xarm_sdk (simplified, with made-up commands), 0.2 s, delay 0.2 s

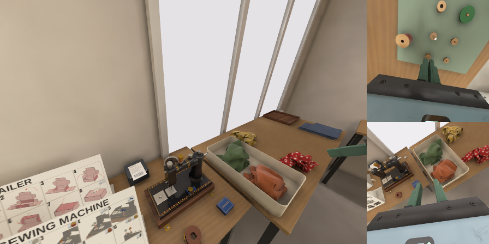R 376 -409 1249, 66 17 -73, 24 -97 -1, 30. L -50 788 867, 1 0 -100, -82 -58 -1, 3. Base. Camera 116 2 1465, 89 2 -45, 2 -100 0
right.set_servo_cartesian([375.9, -408.7, 1249.0, -179.2, -42.9, 13.5])
right.set_gripper_position(229)
left.set_servo_cartesian([-50.4, 787.6, 867.0, -179.7, -0.2, -54.6])
left.set_gripper_position(26)
base.move(0.0, 0.0, 0.0)

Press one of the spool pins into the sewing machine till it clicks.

right.set_servo_cartesian([375.7, -409.0, 1249.0, -179.2, -42.9, 13.5])
left.set_servo_cartesian([-36.7, 771.6, 916.8, -179.6, -0.1, -55.1])
left.set_gripper_position(2)
